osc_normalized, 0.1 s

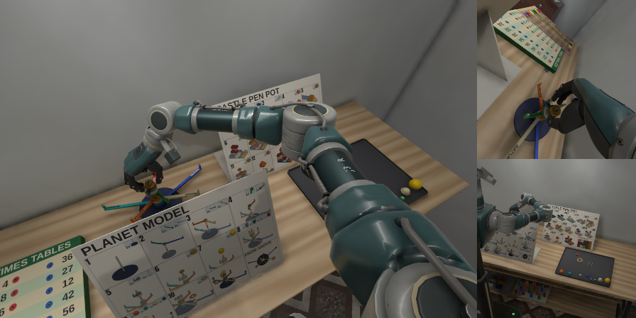R 565 50 153, 0 -1 -100, 0 100 -1, 32, tips 15 23 124, 24 70 125, 6 71 126, -10 40 66, -21 40 60. Base. Head -24 50. Camera 125 -34 703, 59 -26 -77, -41 -91 0

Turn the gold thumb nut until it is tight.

[0.000, 0.002, 0.006, 0.000, 0.000, 0.000, 0.31, 0.000, 0.000, 0.000, 0.000, 0.000, 0.000, 0.000, 0.000, 0.000, 0.000, 0.000, 0.000, 0.000, 0.000, 0.000, 0.000, 0.000, 0.000, 0.000, 0.000]
